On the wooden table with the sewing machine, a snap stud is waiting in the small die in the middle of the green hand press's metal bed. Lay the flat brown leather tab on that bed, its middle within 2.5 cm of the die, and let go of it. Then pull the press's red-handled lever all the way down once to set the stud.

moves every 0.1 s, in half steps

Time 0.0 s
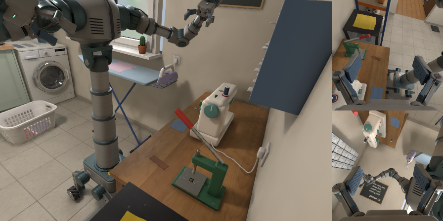C530 R430524385562560550422542546096e336541374 L534509470453547425412485546096e531538561

R499498504 L499498504
Re505504498
Re515516495
Re522524493
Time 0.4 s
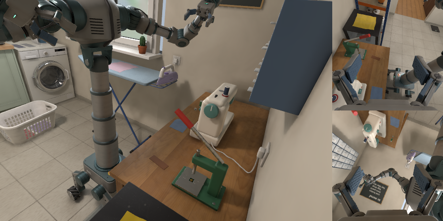C530 R430524385562560550422542546096e337543374 L534510470453547425412485546096e531538561

R499496502e526526493
Re528526494
R505506504497498501460e524522494
R518532509491492501460
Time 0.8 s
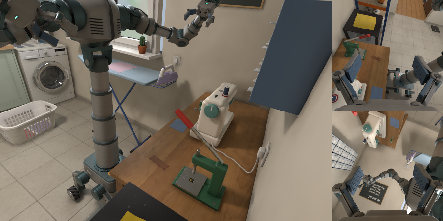C530 R431525385562561550422542546095e343548372 L534509470453547426412485546096e531538561

R531558514482486502460
R542576518477482504469
R548586520475480503500
R551592519473478503500
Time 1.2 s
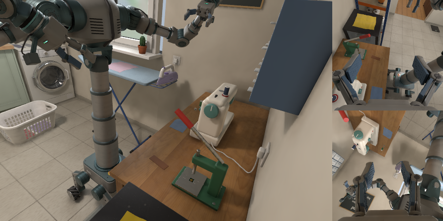C530 R441543389553571547415546526054e344547371 L535510470453547425412485545096e531538561

R550590521473478503500
R546582520473480503500e517430466
R541576516475484503500e528462470
R541580516475482503500
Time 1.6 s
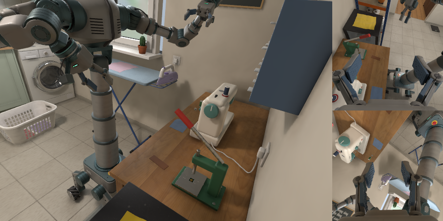C530 R452562392543580540411546504054e349537364 L535509470453547425412485546096e531538561

R550588521473480503500
R555590525471478504500
R555590525469478503500
R555590525469478503500
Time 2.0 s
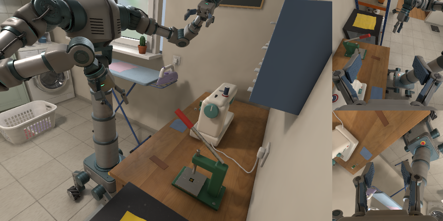C530 R462580396536588531411543483054e367554365 L535510470453548426412485546096e531538561

R553590524468478505500 L497496503
R552590526466480504500
R552588526466480504500
R553586524466478504500
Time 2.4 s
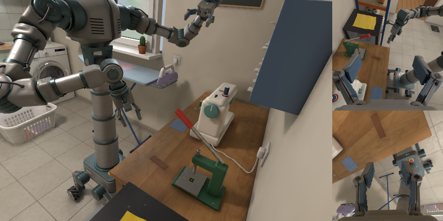C530 R476602402528595512415531457054e384566370 L535509470453547425412485546096e531538561

R551586524467478503500
R548586525467478503500
R548584525467478503500e567536544
R547584522467480503500e564534546
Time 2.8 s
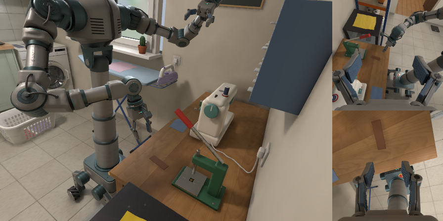C530 R486619406525597496422517440054e399574378 L535509470453547425412485546096e530538561

R547582522469480503500e561528547
R542574520471480502500
R536562518477484500500
R520538510485490499500e534502517
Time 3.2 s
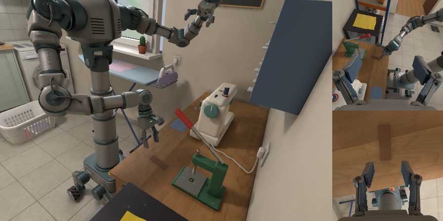C530 R497637411525594478432501427054e411579387 L535510470453547425412485546096e530538561

R505512504
hold
R496498499500500500500
hold
